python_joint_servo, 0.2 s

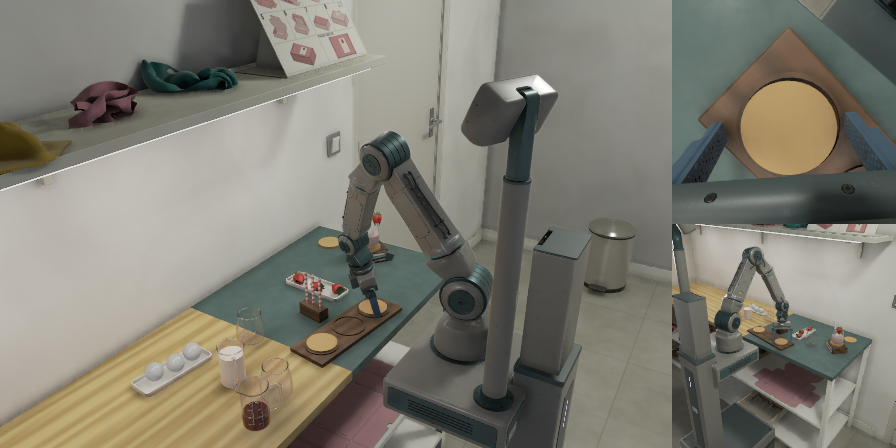R joints -9 30 -25 129 -1 30 -56, 393 -119 33, -18 -18 -97, -69 72 -1, 104. Torso joints 529. Base. Camera -399 1248 1015, 51 -76 -42, -84 -55 -2
arm.servo_j([-0.163, 0.528, -0.428, 2.260, -0.015, 0.531, -0.977])
arm.gripper.move(0.104)
torso.move(0.529)
base.move(0.000, 0.000, 0.000)

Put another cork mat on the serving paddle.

arm.servo_j([-0.172, 0.497, -0.440, 2.258, -0.029, 0.561, -0.972])
